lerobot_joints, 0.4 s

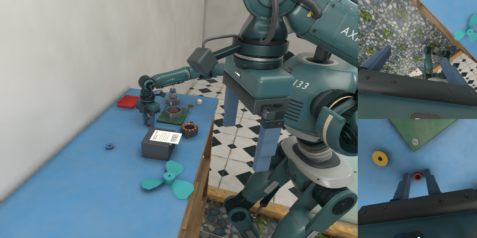R joints 69 50 -73 70 -103 86 -24, 542 -381 12, 0 0 -100, -67 74 0, 32. L joints 146 48 -120 72 119 -114 20, 441 370 415, 0 0 -100, 0 -100 0, 110. Torso joints 380. Base. Camera 605 673 635, -17 -85 -49, -98 19 1
{"right_j1.pos": 69.1, "right_j2.pos": 50.2, "right_j3.pos": -72.8, "right_j4.pos": 69.9, "right_j5.pos": -102.8, "right_j6.pos": 86.2, "right_j7.pos": -23.9, "right_grip.pos": 29, "left_j1.pos": 145.7, "left_j2.pos": 48.1, "left_j3.pos": -119.8, "left_j4.pos": 72.0, "left_j5.pos": 119.2, "left_j6.pos": -114.0, "left_j7.pos": 20.5, "left_grip.pos": 100, "t1.pos": 379.7, "forward.pos": 0.0, "left.pos": 0.0, "turn_left.pos": 0.0}

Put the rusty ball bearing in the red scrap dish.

{"right_j1.pos": 73.6, "right_j2.pos": 51.9, "right_j3.pos": -71.4, "right_j4.pos": 72.8, "right_j5.pos": -101.3, "right_j6.pos": 92.1, "right_j7.pos": -23.0, "right_grip.pos": 29, "left_j1.pos": 145.7, "left_j2.pos": 48.2, "left_j3.pos": -119.8, "left_j4.pos": 72.1, "left_j5.pos": 119.2, "left_j6.pos": -114.0, "left_j7.pos": 20.5, "left_grip.pos": 100, "t1.pos": 379.8, "forward.pos": 0.0, "left.pos": 0.0, "turn_left.pos": 0.0}
